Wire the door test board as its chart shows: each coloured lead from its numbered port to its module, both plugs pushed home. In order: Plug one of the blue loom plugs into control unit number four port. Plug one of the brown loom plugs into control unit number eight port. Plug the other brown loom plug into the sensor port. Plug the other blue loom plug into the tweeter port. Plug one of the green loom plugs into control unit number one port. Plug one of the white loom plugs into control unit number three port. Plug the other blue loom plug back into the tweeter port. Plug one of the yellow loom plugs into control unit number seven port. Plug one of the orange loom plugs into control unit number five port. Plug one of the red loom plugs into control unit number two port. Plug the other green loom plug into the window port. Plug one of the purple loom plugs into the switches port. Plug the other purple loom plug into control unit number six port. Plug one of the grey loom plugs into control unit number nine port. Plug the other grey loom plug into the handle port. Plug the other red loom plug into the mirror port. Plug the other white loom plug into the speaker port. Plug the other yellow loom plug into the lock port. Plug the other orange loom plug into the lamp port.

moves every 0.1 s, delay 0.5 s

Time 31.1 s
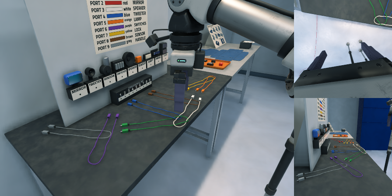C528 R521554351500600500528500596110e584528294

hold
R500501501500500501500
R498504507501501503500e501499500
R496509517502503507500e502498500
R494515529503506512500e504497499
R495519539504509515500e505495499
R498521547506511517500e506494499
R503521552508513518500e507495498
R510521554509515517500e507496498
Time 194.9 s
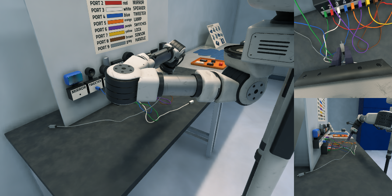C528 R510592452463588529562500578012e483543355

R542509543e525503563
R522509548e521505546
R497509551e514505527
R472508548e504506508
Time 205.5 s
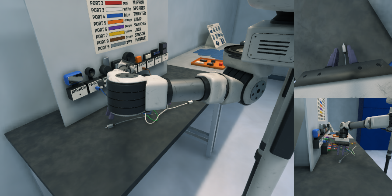C528 R453611415460588475447500585027e487544341

R500505500
hold
hold
hold
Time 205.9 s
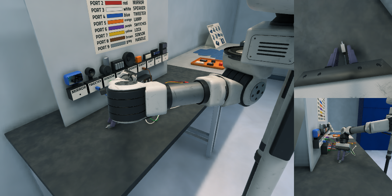C528 R453620415459588477452500588027e487548340

hold
R500500500500500500473
hold
hold
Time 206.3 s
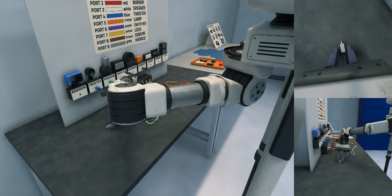C528 R453622415459588477452500588027e487549341

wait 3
R500498500
R500490500
R500481500
R500473500
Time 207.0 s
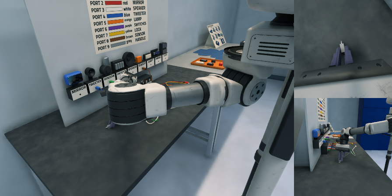C528 R453622415459588477452500588012e487549341

R500470500e502484498
R500480500e502486497
R500493500
R500500500
hold
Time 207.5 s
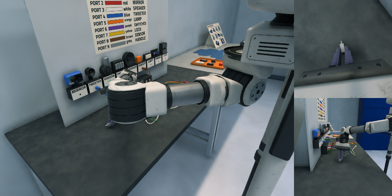C528 R453618415459588477452500588012e487548340

hold
hold
R507486502500505500500
R516470505500510500500
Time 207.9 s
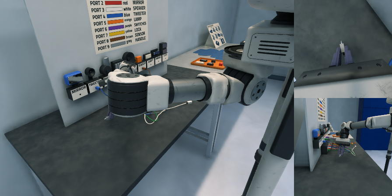C528 R453610415459588477452500588012e488543339

R525456511500516500500e507475492
R532453517500519499500e506474497
R538459528500522499500e502479507
R541469538500523500500e497485519
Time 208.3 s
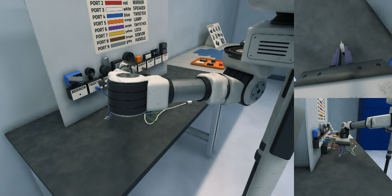C528 R453610415459588477452500588012e488543340

R543478546500523500500e493488530
R544483549500523500500e492490537
R545486550500523500500e492493541
R544487550500522499500e493495544
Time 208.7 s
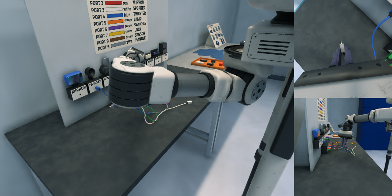C528 R462594420455588487471500596012e490534337

R543489552500520499500e495494549
R542492553500518500500e498493553
R541495554501516500500e502494556
R540496555501515500500
